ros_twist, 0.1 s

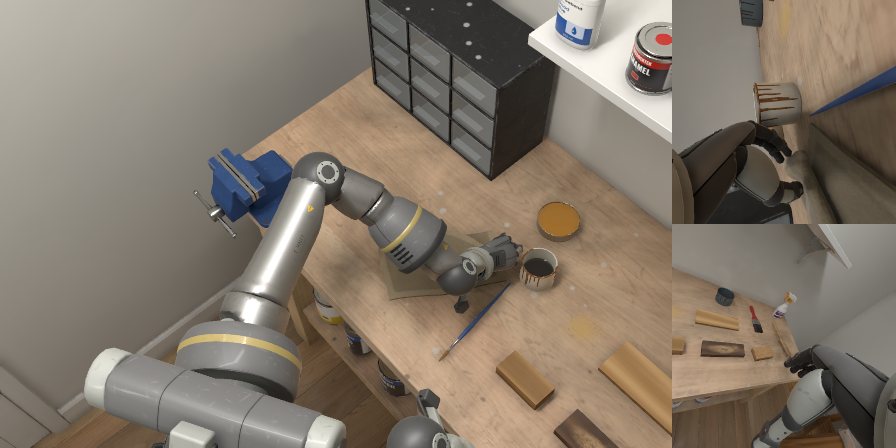R 535 19 338, 0 0 -100, 100 0 0, 81, tips 13 -10 103, 18 89 104, 3 90 105, -11 90 102, -24 88 86. L 554 562 35, -12 72 -69, -99 -16 0, 32, tips 13 -17 105, 20 -61 105, 5 -61 105, -8 -34 55, -18 -33 50. Camera 475 -273 1444, -15 53 -84, 99 11 -11

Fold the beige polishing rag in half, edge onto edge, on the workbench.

right_twist: {linear: {x: 0.000, y: -0.001, z: 0.000}, angular: {x: 0.00, y: 0.00, z: 0.00}}
right_gripper: {position: 0.081}
right_thumb: {thumb_x: 0.000, thumb_y: 0.000, thumb_z: 0.000}
right_index: {index_x: 0.000, index_y: 0.000, index_z: 0.000}
right_middle: {middle_x: 0.000, middle_y: 0.000, middle_z: 0.000}
right_ring: {ring_x: 0.000, ring_y: 0.000, ring_z: 0.000}
right_little: {little_x: 0.000, little_y: 0.000, little_z: 0.000}
left_twist: {linear: {x: -0.033, y: -0.019, z: 0.074}, angular: {x: -0.48, y: -0.03, z: -0.09}}
left_gripper: {position: 0.032}
left_thumb: {thumb_x: 0.000, thumb_y: 0.000, thumb_z: 0.000}
left_index: {index_x: 0.000, index_y: 0.000, index_z: 0.000}
left_middle: {middle_x: 0.000, middle_y: 0.000, middle_z: 0.000}
left_ring: {ring_x: 0.000, ring_y: 0.000, ring_z: 0.000}
left_little: {little_x: 0.000, little_y: 0.000, little_z: 0.000}
